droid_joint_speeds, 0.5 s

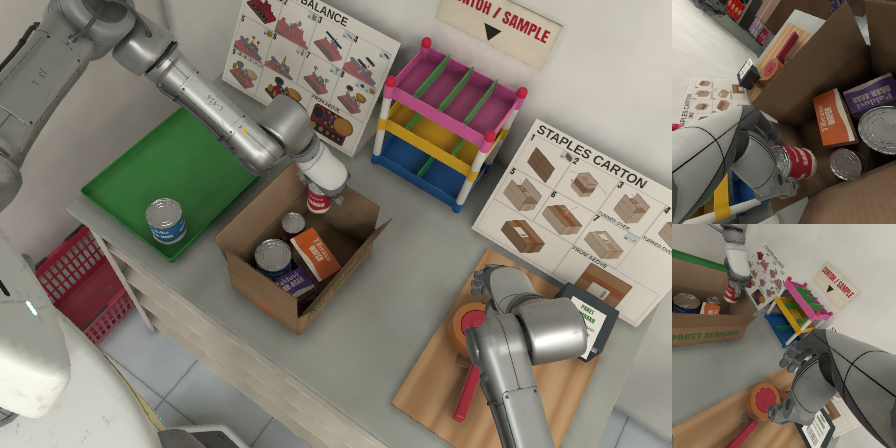R joints 31 63 -34 121 62 -62 14, 602 -278 1122, 0 0 -100, 78 63 0, 59, tips 12 13 134, 25 88 136, 7 89 136, -12 89 131. L joints 83 46 -113 99 62 -23 5, 662 125 1000, 21 25 -95, -19 96 21, 31, tips 13 -17 134, 16 -79 135, 7 -49 68, -11 -46 60. Torso joints 927. Base. Camera 123 -284 2024, 42 28 -86, 64 -76 6

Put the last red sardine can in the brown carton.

[-0.01, -0.01, 0.00, 0.00, -0.01, 0.01, 0.00, 0.43, 0.000, 0.000, 0.000, 0.000, 0.000, 0.000, 0.000, 0.000, 0.000, 0.000, 0.000, 0.000, -0.34, -0.26, -0.01, -0.46, -0.18, 0.18, -0.01, 0.85, 0.000, 0.000, 0.000, 0.000, 0.000, 0.000, 0.000, 0.000, 0.000, 0.000, 0.000, 0.000, 0.006, 0.000, 0.000, 0.000]
